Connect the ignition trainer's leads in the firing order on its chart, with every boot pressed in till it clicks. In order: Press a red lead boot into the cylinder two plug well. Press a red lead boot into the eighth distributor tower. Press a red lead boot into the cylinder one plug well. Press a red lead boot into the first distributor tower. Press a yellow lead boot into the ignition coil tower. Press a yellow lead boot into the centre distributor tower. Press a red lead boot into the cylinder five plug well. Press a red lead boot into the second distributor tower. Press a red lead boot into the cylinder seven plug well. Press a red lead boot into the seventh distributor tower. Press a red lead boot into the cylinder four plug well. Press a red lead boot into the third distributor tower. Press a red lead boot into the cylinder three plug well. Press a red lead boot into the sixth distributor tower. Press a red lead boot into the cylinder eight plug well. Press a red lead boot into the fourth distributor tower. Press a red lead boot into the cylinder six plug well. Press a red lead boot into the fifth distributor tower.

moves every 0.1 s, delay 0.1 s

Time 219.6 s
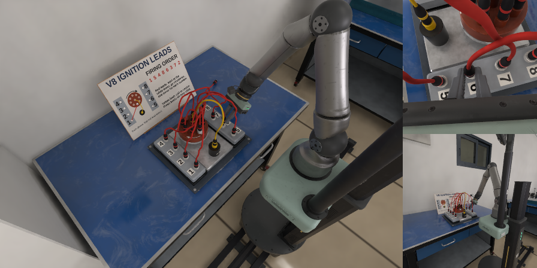C555 R528717417452582468444499583015e587590404

hold
hold
R498503501498500503500
R497505501496500505500
R498508501497500504500
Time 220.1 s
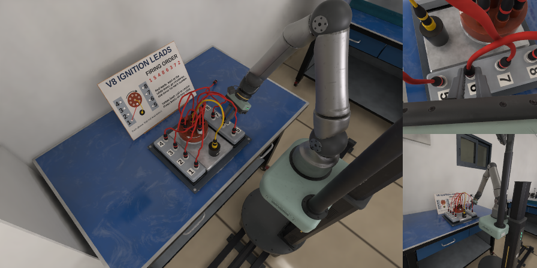C555 R527717417451580467444499583015e587591405

R500509500499500502500
R500509500
R500509501
R500511500e494506507
R500512501
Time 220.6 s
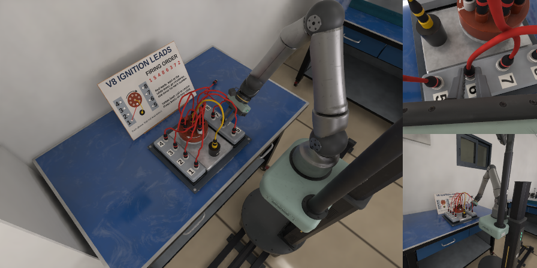C555 R527721417447577464444500583015e587594412

R500510501
R500507501
R500503500
R500499500
R500498500
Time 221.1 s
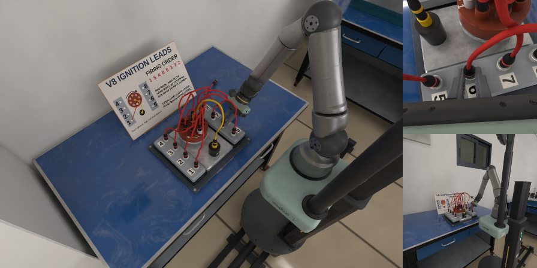C555 R527723417447577464444500583015e586595412

hold
hold
hold
R500498501500500500515
R500498501500500500509
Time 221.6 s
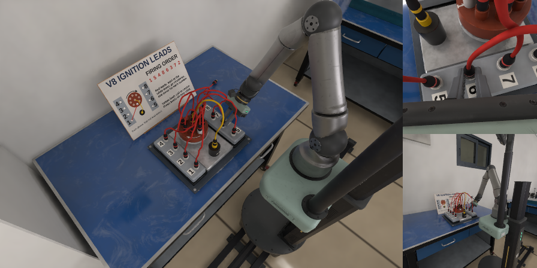C555 R527723417448578465444500583015e586595412

hold
hold
R504495503
R511484507
R515475514502499498500
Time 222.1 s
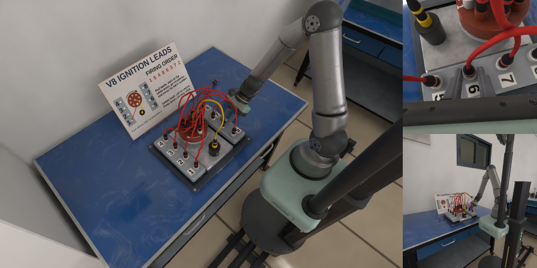C555 R527721417448578465444500583024e586594411

R514471522505497494500
R509473527508496490500
R503479528510496487500
R498484528511495486500
R495488529511495486500
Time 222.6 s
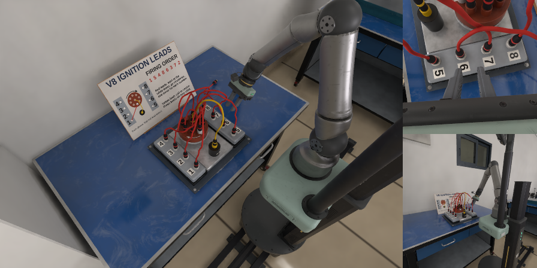C555 R533708429461587472440498580024e590587398

R495491530511495487500
R495493532512495487500
R494495536512495487500
R493498540512495487500
R493503543512495487503
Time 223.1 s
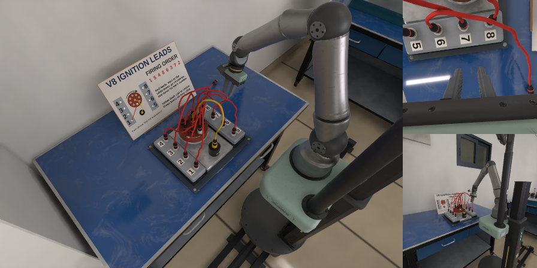C555 R530702447486598489432498573024e582588396

R493506546513494487500
R493510547513494488512
R492513548513493488500
R492516547513493489521e466527511
R492518545513493489500
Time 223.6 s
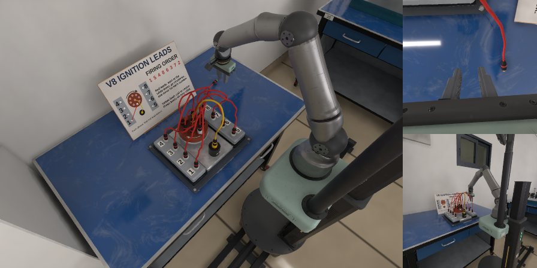C555 R527706472510599512424500565036e566599404

R492519542514492490509
R491520541514492491500
R491523538514492491500
R492527534513493492500
R493527524510494495500
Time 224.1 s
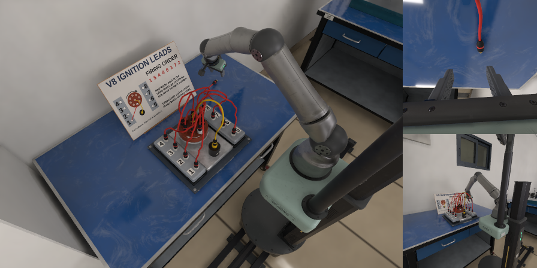C555 R522716495524589538415500553054e549615409

R495525513506496497500
R497518505504498498500
hold
hold
hold
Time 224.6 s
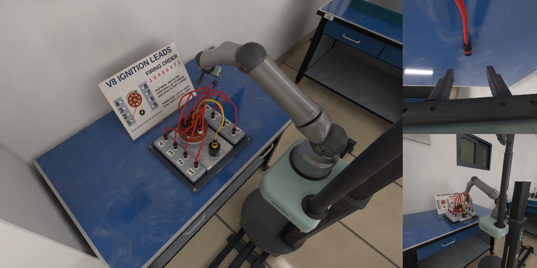C555 R520727502527582550412500548054e541626409

hold
R502511503499500500472
R504521506
R503527506
R501526502500500501500
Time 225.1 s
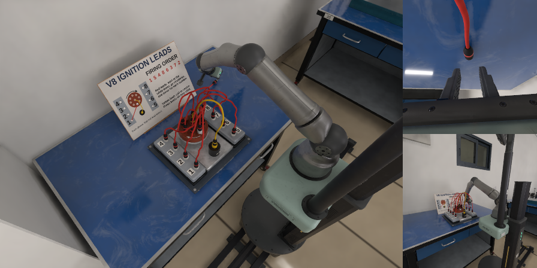C555 R521731504527583549412500548026e541629411

R500521499
R500514498
hold
R500502499
hold
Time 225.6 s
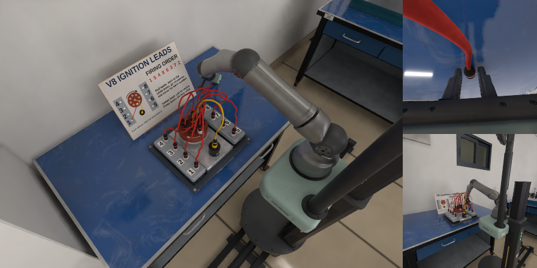C555 R521741504527583549412500548026e539634413

R500500500500500500474
hold
hold
hold
hold
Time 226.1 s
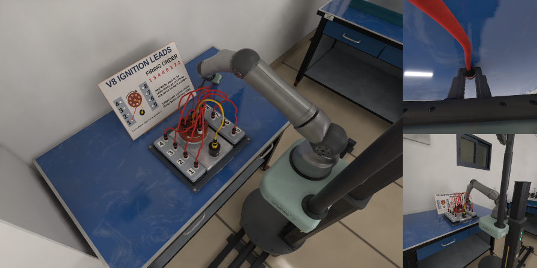C555 R521741504527583549412500548015e539634413

hold
R499486498499499500500
R497472495497498501500
R493462488494495503500
R490460481490492503500e524463495
R487459474488491504500
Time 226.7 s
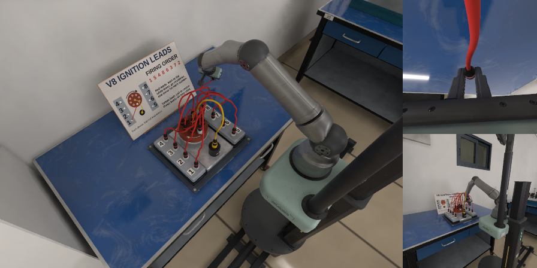C555 R519728500522587545410500543015e544625412

R484462470487489504500
R483465469486489503500
R482468468485489503500
R482470466485489502500
R482472465485489502500
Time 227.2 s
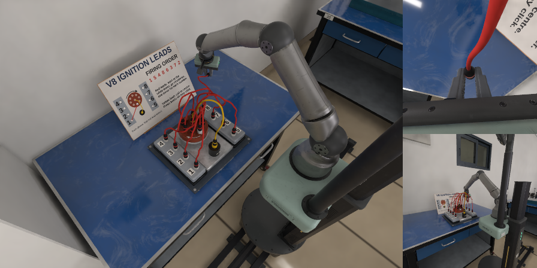C555 R510709483509596525403503523015e557609410

R481474464485488501500
R481475464485488501500
R481477461485489500500
R481480460485489499500
R480484460485489499500
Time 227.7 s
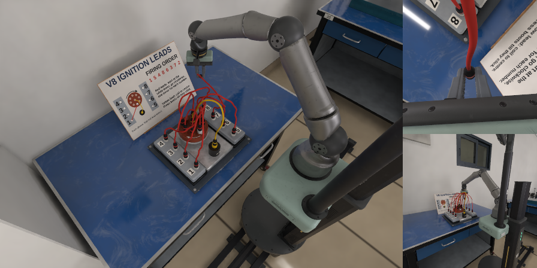C555 R500695463505600499400505501015e563605410

R481488459485489499500
R482493461485489499500
R482496463486489499500
R483499466486488498500
R486501469486488497500
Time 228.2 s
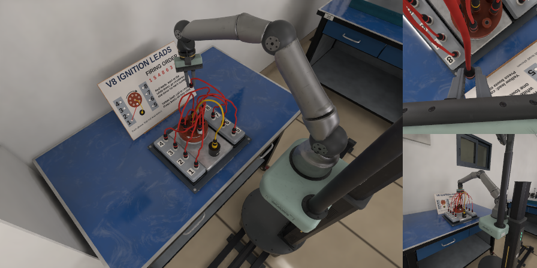C555 R489689442510596474403504478015e559608411

R489502472485489497500
R491501474486489497500e482520504
R493500476486489496500
R495500477486489495500
R498503477486489494500
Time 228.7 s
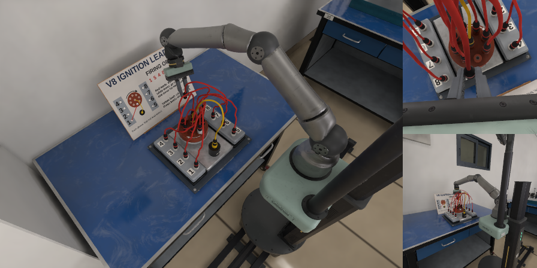C555 R484690427524585453410501456015e550619414

R500509477488490494500
R503523481491492495500
R504534486495495497500
R503532491
R501523497499500500500
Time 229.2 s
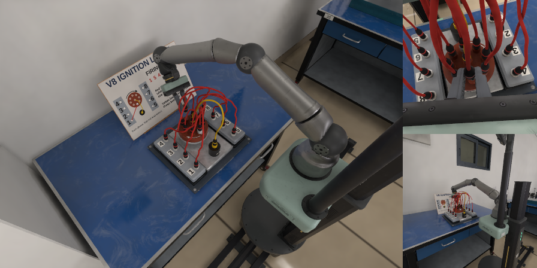C555 R485701417538574444417500444015e542631415

R500513500
hold
hold
hold
hold
R500502500
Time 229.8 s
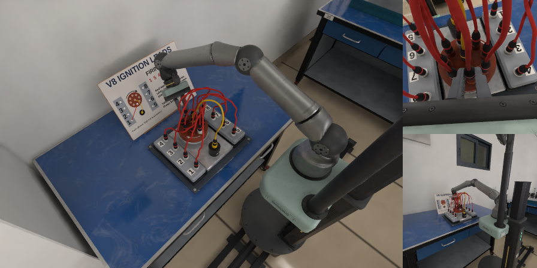C555 R485705417538573444417500444015e542633416

R499505501
R499508501
R499509500
R500509500
R500510501
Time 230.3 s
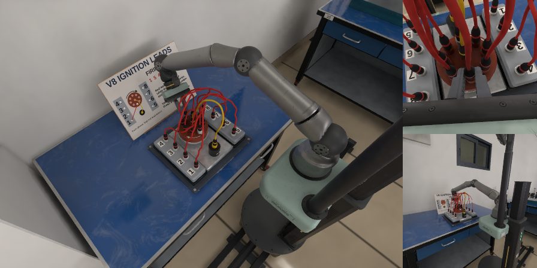C555 R485708417538573444417500444015e541635417

R500511501
R500512501
R500511501
R500507501501500500500
R500503501
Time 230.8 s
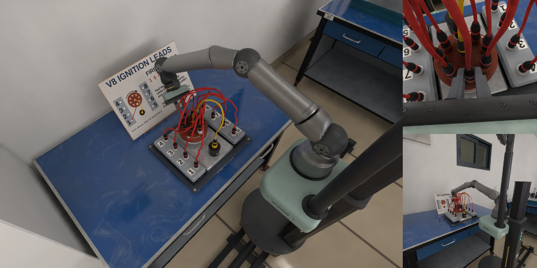C555 R485711417538573443417499444015e540637417

R500499501
R500498501
hold
hold
hold
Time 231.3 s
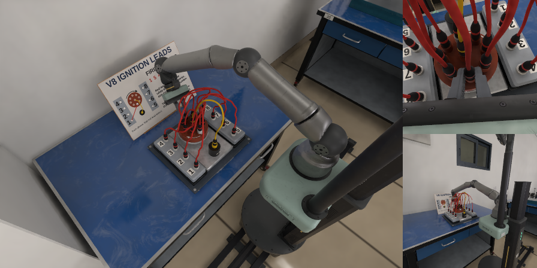C555 R485711417538573443417500444015e540636417

R500498501500500500514
R500498501500500500509
hold
hold
R498495504
R493485511
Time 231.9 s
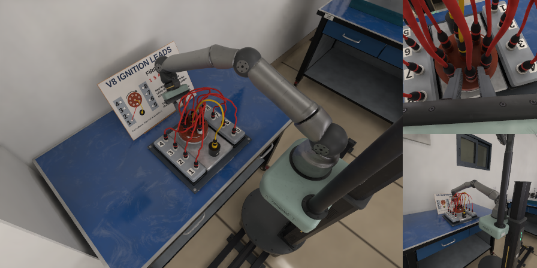C555 R485710417538573443417500444024e541636417

R493478519502503501500
R498475525504507502500
R507477527506511504500
R514485524508514505500
R519489521509515505500
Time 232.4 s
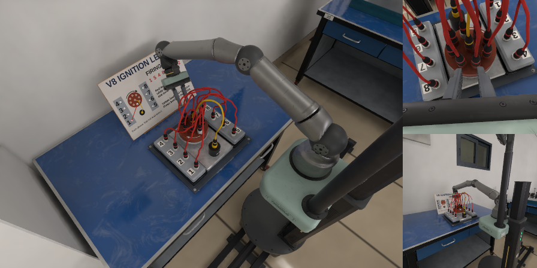C555 R483699428530578444412500452024e544633419

R520492521510515504500
R521493522510515503500e526466494
R523494524510515503500
R525495529510515502505
R527496534509515501500
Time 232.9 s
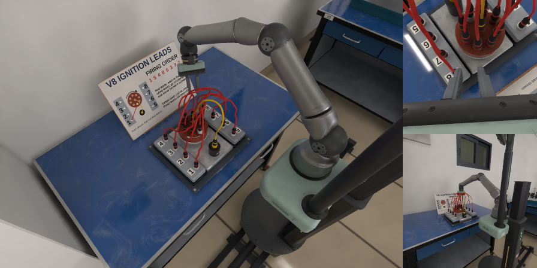C555 R495695440509588454402499479024e560613418

R529499536509515500511
R531501537509516500500
R532503536510516500511
R532505535510515499500
R531505531509515498505
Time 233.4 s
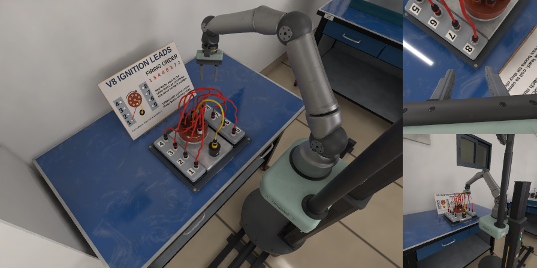C555 R511695459497595470400499509050e572604417

R529505527508514498500
R525505522507511498500
R518504516506509498500
R511503510504506499500
R505501503
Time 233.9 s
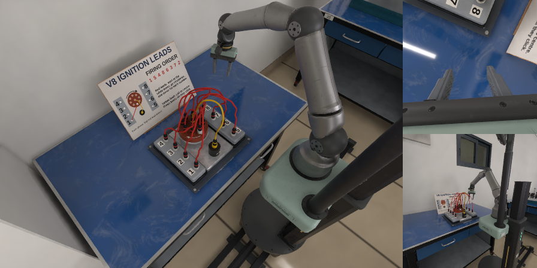C555 R525697473494599485405500532055e577601416

hold
hold
hold
hold
hold
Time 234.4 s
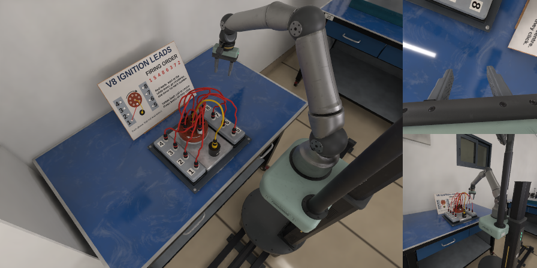C555 R527698473494599486406499534055e578600416

hold
hold
hold
hold
hold
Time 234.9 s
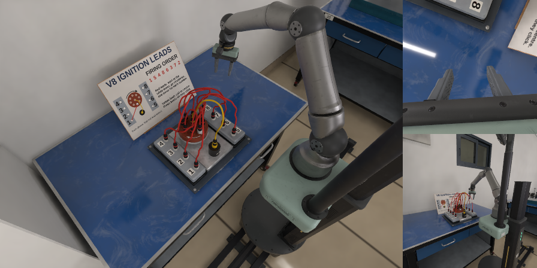C555 R527698473494599486406499534055e578600416

done
